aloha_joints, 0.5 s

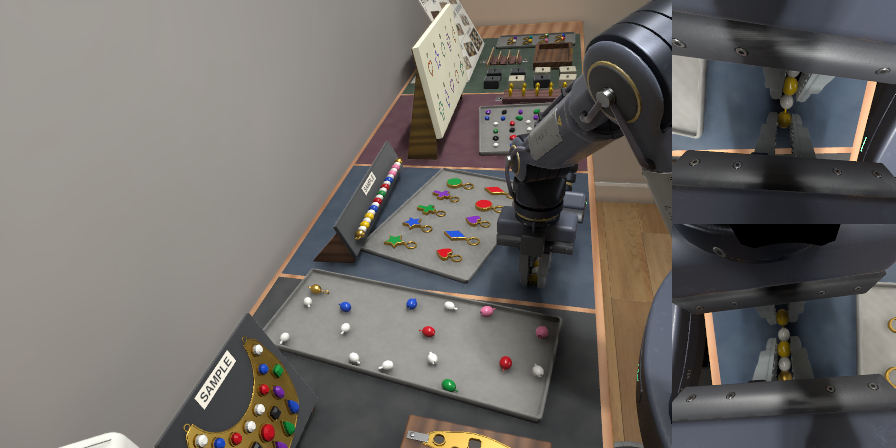R joints 38 35 57 125 -26 34 -57, 350 -48 857, -2 57 -82, 100 4 0, 15. L joints -32 34 7 112 -25 50 -28, 349 -4 854, 0 -2 -100, -100 -8 0, 15. Torso joints 427. Base. Camera 205 719 1440, 49 -69 -53, -85 -50 -14
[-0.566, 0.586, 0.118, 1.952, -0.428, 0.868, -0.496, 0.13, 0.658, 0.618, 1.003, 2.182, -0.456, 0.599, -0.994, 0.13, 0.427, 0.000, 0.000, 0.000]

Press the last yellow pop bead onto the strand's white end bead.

[-0.591, 0.609, 0.121, 1.929, -0.428, 0.873, -0.471, 0.00, 0.623, 0.625, 0.987, 2.175, -0.463, 0.593, -0.973, 0.00, 0.426, 0.000, 0.000, 0.000]
